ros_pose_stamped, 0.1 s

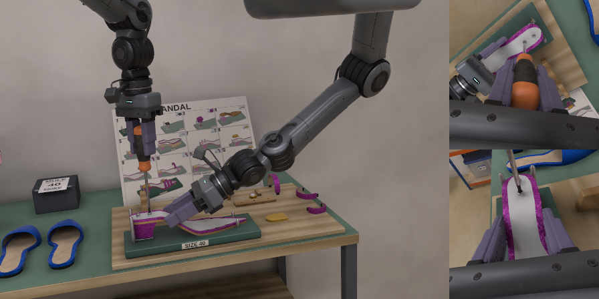R 411 41 78, 55 70 -45, 79 -61 0, 50. L 439 77 243, 0 1 -100, 99 15 0, 30. Base. Camera -415 716 504, 67 -70 -25, -74 -67 -7
right_pose: {position: {x: 0.4111, y: 0.0407, z: 0.0779}, orientation: {x: -0.765, y: -0.374, z: -0.472, w: 0.230}}
right_gripper: {position: 0.0501}
left_pose: {position: {x: 0.4393, y: 0.0766, z: 0.2433}, orientation: {x: -0.653, y: -0.757, z: -0.004, w: 0.003}}
left_gripper: {position: 0.0298}
base: {forward: 0.0000, left: 0.0000, turn_left: 0.000}

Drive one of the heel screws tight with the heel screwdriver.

right_pose: {position: {x: 0.4108, y: 0.0409, z: 0.0780}, orientation: {x: -0.765, y: -0.374, z: -0.471, w: 0.231}}
right_gripper: {position: 0.0469}
left_pose: {position: {x: 0.4393, y: 0.0773, z: 0.2393}, orientation: {x: -0.810, y: -0.587, z: -0.004, w: 0.002}}
left_gripper: {position: 0.0221}
